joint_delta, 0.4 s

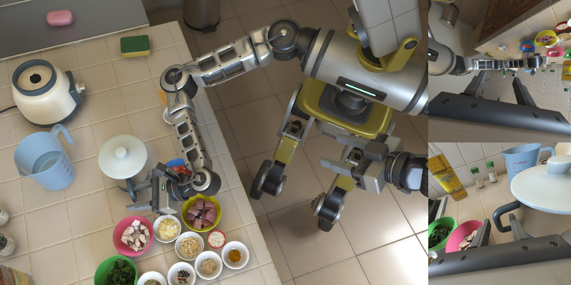R joints 63 49 -72 97 8 -104 -84, 549 -409 980, 44 -79 -42, -87 -49 2, 40. L joints 137 45 -117 118 -7 43 -63, 317 -6 1197, -17 -84 -51, 98 -20 0, 59. Torso joints 413. Camera 768 -75 1941, -42 -20 -88, -44 90 1

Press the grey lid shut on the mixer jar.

R526476481571516403518500 L500500500500500501500500
